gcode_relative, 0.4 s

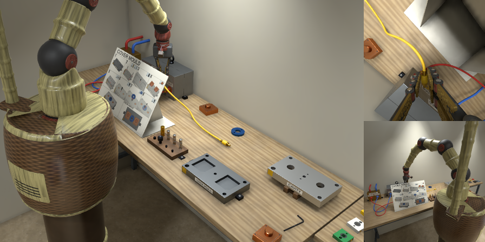R 722 -9 139, 2 1 -100, -43 90 -1, 18. Base. Camera -917 -956 1058, 76 39 -53, 47 -88 2

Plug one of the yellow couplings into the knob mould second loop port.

G91 G1 X16.2 Y47.3 Z-48.5 A0.1 B-0.9 C-26.3 S0.0
